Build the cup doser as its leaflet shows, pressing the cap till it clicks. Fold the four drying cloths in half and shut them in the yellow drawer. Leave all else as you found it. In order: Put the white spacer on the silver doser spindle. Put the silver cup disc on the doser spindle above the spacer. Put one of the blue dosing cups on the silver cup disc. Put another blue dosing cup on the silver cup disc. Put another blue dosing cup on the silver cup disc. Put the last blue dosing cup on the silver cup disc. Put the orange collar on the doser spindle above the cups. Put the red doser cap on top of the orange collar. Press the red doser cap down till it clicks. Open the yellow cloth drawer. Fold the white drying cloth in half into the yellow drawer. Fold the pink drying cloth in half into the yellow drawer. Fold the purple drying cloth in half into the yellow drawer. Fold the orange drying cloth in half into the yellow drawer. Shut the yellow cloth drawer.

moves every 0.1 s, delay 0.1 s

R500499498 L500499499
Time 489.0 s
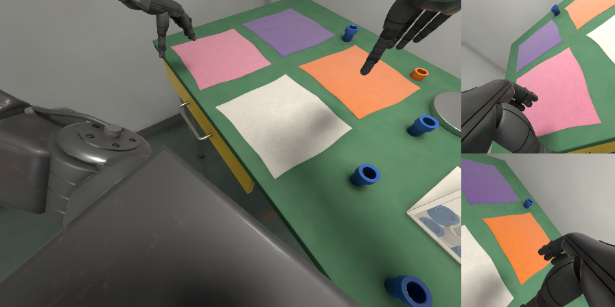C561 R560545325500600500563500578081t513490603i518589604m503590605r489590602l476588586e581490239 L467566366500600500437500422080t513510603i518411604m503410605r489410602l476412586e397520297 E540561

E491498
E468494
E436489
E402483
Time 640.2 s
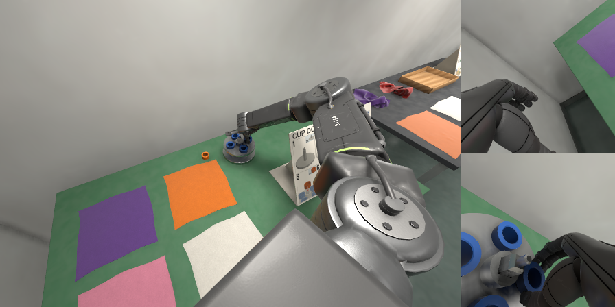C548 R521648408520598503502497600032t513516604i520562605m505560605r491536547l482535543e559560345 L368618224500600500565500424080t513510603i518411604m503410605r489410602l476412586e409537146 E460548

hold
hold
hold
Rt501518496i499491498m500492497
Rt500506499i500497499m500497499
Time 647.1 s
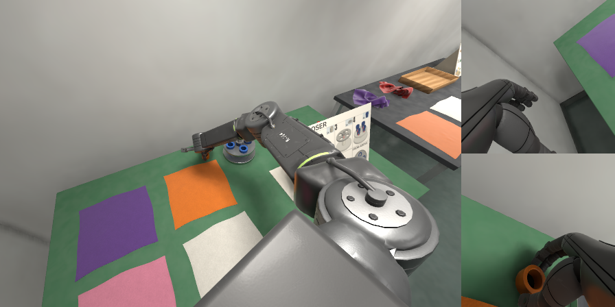C548 R470663397500600500497500600036t513514605i520562605m505562605r491534556l482533550e525575344 L368618224500600500565500424080t513510603i518411604m503410605r489410602l476412586e410537146 E460548

Rt500505500i500495500m500495500
Rt500501500i500499500m500499500
Rt501510498i499495499m500497499r500500499
Rt502520495i498491498m500492497r500500497l500500498
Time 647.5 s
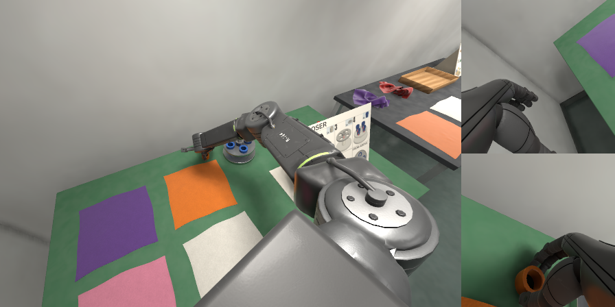C548 R470663397500600500497500600031t513515605i520559606m505559606r491534556l482533550e525575344 L368618224500600500565500424080t513510603i518411604m503410605r489410602l476412586e410537146 E460548

Rt502525493i498488497m500489496
Ri498487496l500500498
Rt502524493i499485496m500487496r500500498l501500498
Rr500500498
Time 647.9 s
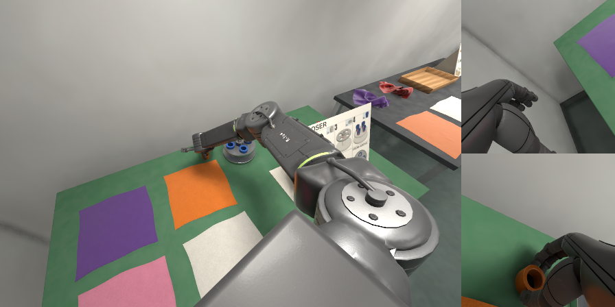C548 R470663397500600500497500600028t513518604i520559605m505558605r491534553l482533547e525575344 L368618224500600500565500424080t513510603i518411604m503410605r489410602l476412586e410537146 E460548

Ri498486496r500500498l500500498
hold
Rt502525492i498487496m499489495r500500498l500500498
hold
hold
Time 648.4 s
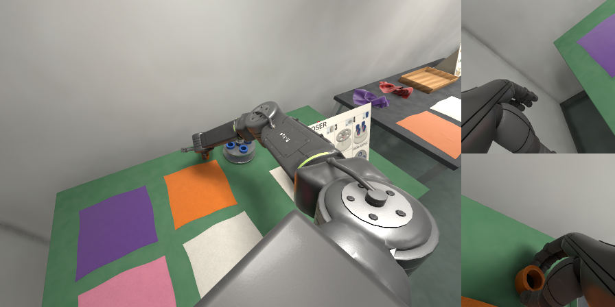C548 R470663397500600500497500600028t512517604i521558605m505557605r492534550l482533545e525575344 L368618224500600500565500424080t513510603i518411604m503410605r489410602l476412586e410537146 E460548

R501493499r500501498l500501499
R501486499
R502476500
R501469500
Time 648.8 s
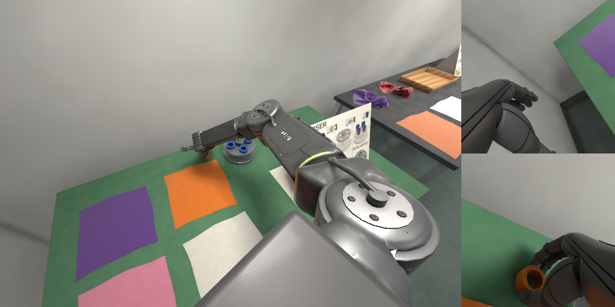C548 R470661396500600500497500600028t512517604i521558605m505558605r492535548l482534543e526574344 L368618223500600500565500424080t513510603i518411604m503410605r489410602l476412586e410537146 E460548

R502464500e510477507
R502462499499501500500e511476506
R508463499499504500500e514476505
R515464500499507500500e518478504
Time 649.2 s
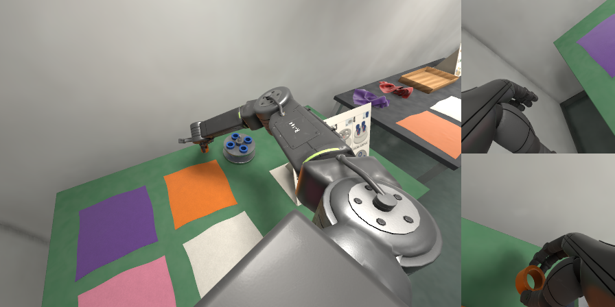C548 R470651397500600501497499600028t512517604i521558605m505558605r492535548l482534543e530567346 L368618224500600500565500424080t513510603i518411604m503410605r489410602l476412586e410537146 E460548

R526466500500509500500e524480504
R534468501500510500500e531479502
R541473500500510500500e534483501
R544477500499511500500
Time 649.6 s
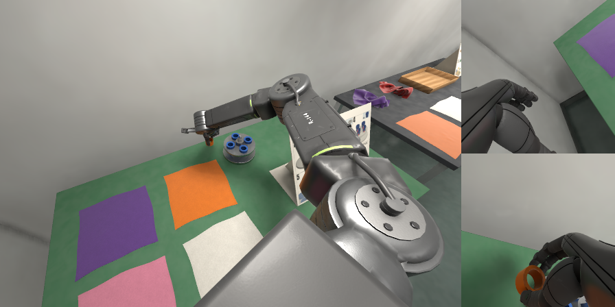C548 R478638397500600501508499600028t512517604i521558605m505558605r492535548l482534543e538560348 L368618224500600500565500424080t513510603i518411604m503410605r489410602l476412586e410537146 E460548

R544484499499511500500
R543488499499510500500
R543491498500510500500
R543493497500510500500t503525493i497487496r500501499l500501499
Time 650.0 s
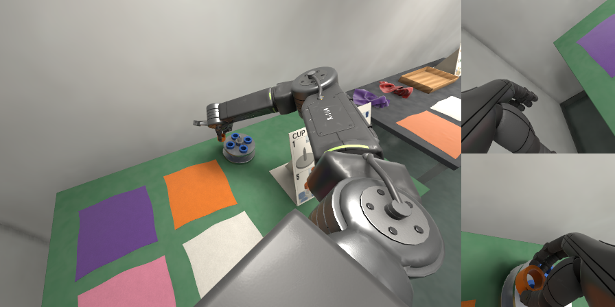C548 R492633397499600500519500598028t512517604i521558605m505558605r492535548l482534543e550555347 L368618224500600500565500424080t513510603i518411604m503410605r489410602l476412586e409537146 E460548

R541495497500510500500
R539496497499509500500
R532497497499507500500
R525498497500505499500
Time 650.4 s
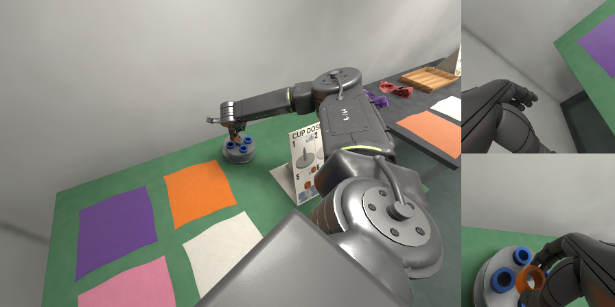C548 R505631396499600500530500595028t513517604i520558605m505557605r492536547l481535542e560555345 L368618224500600500565500424080t513510603i518411604m503410605r489410602l476412586e409537146 E460548

R516499498500503499500
hold
hold
hold
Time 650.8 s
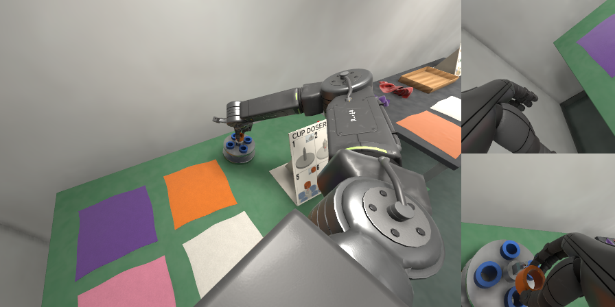C548 R510631396500600500533500594028t513517605i520558605m505557605r492536547l481535542e565555344 L368618224500600500565500424080t513510603i518411604m503410605r489410602l476412586e409537146 E460548

hold
R501499502
R501499506
R501500511500500501500
R501500514
R502501516501500501500
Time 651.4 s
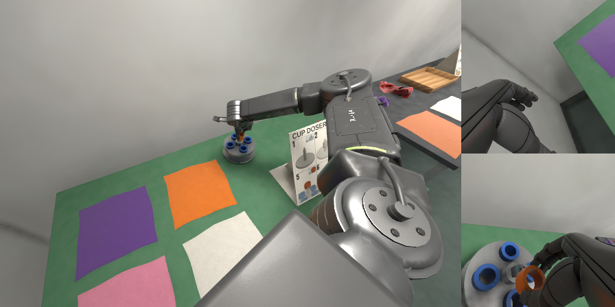C548 R510631398500600500533500594028t513517605i520558605m505557605r492536547l481535542e564555344 L368618224500600500565500424080t513510603i518411604m503410605r489410602l476412586e409537146 E460548

R502501516501500501500
R502502513
R501503509501501502500
R501505505
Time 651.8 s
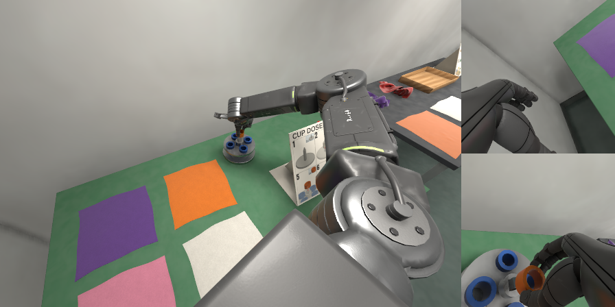C548 R510632403499600500533500594028t513517605i520558605m505557605r492536547l481535542e562555344 L368618224500600500565500424080t513510603i518411604m503410605r489410602l476412586e409537146 E460548

R501507502
R501508500
R501507499
R501505499
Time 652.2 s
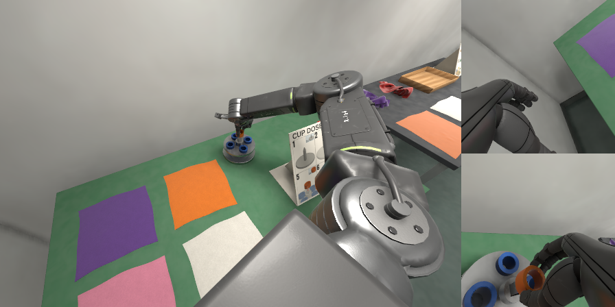C548 R510634404497600501534500594028t513517605i520558605m505557605r492536547l481535542e561556345 L368618224500600500565500424080t513510603i518411604m503410605r489410602l476412586e409537146 E460548

hold
hold
Rt501525492m500489496r500501500
hold
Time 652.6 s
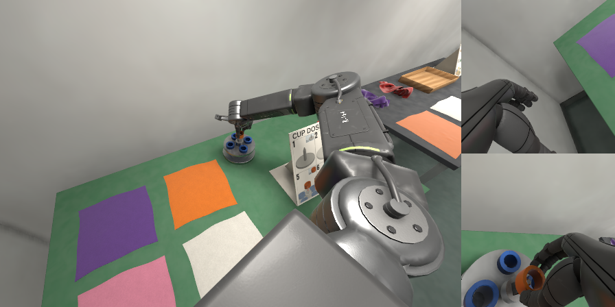C548 R510635404497600501534500594028t513517605i520558605m505557605r492536547l481535542e561557345 L368618224500600500565500424080t513510603i518411604m503410605r489410602l476412586e409537146 E460548

hold
hold
R501501500
R501503500
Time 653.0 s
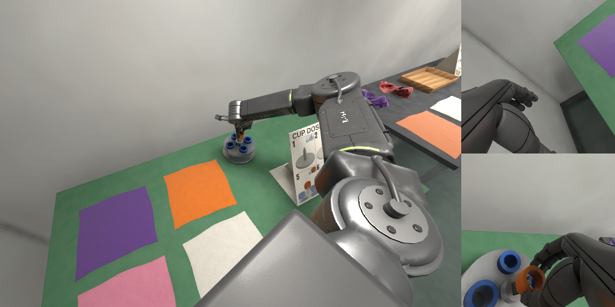C548 R510635404497600501534500594028t512517604i520558605m505557605r492536547l481535542e561557345 L368618224500600500565500424080t513510603i518411604m503410605r489410602l476412586e409537146 E460548

R501504500
R501504499
R501504499
R500504499
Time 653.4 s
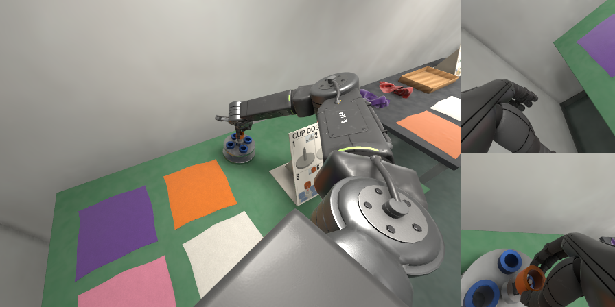C548 R511636405497600501534500594028t512517604i520558605m505557605r492536547l481535542e560557345 L368618224500600500565500424080t513510603i518411604m503410605r489410602l476412586e409537146 E460548

R500504499
R500504499
R501504499
R501504499
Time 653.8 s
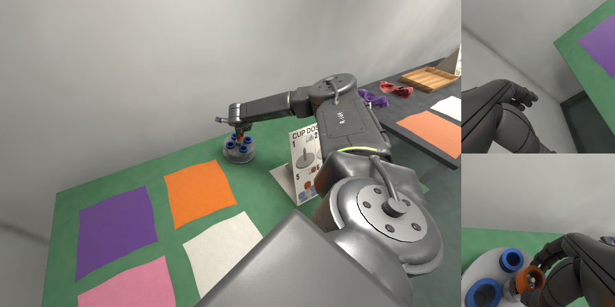C548 R510638405497600501534500594028t512517604i520558605m505557605r492536547l481535542e560558345 L368618224500600500565500424080t513510603i518411604m503410605r489410602l476412586e409537146 E460548

R501504499
R501504499
R501504499
R501504500
